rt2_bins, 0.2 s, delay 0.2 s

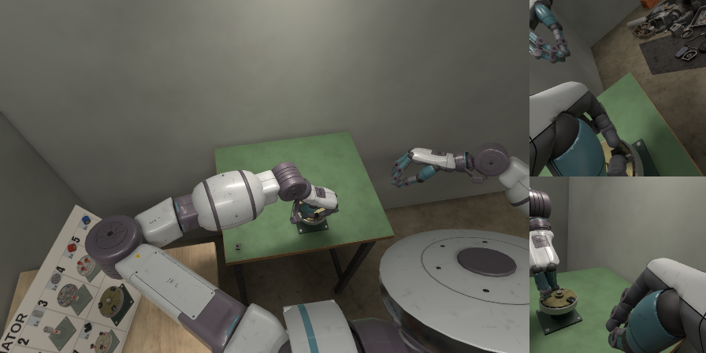R 564 -222 185, -8 50 -86, 75 60 28, 0, tips 20 51 152, 31 65 154, 5 64 154. L 525 47 99, 10 2 -99, -5 100 2, 4, tips 25 -39 134, 27 -72 136, 8 -55 83. Base. Camera 45 285 1029, 58 -8 -81, -13 -99 0

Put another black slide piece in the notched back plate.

0 128 128 128 128 128 128 255 128 128 128 128 128 128 128 128 128 128 129 126 128 129 127 255 128 128 128 128 128 128 128 128 128 128 128 128
